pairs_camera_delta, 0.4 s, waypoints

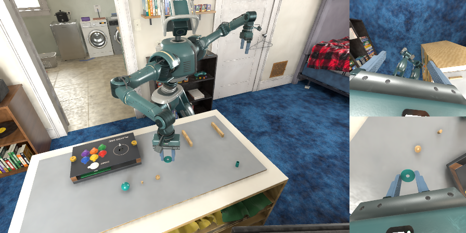R -30 181 825, 3 82 57, -100 -1 7, 36. L 495 -477 1335, 2 81 58, -2 58 -81, 110. Base. Camera 1573, -2 -81 -58

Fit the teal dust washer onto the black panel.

R: position x=-146 y=-56 z=+22 rotation rx=+0.4 ry=-0.1 rz=+0.0 grip=-36 | L: position x=+0 y=+0 z=+0 | base forward=+0 left=+0 turn_left=+0.0
